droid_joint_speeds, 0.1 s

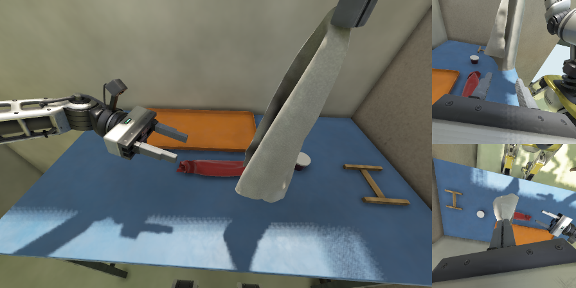R joints 148 31 -101 95 141 -105 42, 316 -113 441, 0 0 -100, -41 91 0, 2. L joints 93 65 -108 112 -13 52 -97, 359 98 208, -18 -95 -26, -98 19 0, 50. Torso joints 384. Base. Camera 121 4 460, 70 3 -71, 4 -100 0

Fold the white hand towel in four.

[0.08, -0.05, -0.12, -0.04, 0.05, 0.04, 0.59, 1.00, 0.00, 0.01, 0.00, 0.01, 0.00, 0.00, 0.00, 0.54, 0.000, 0.000, 0.000, 0.00]
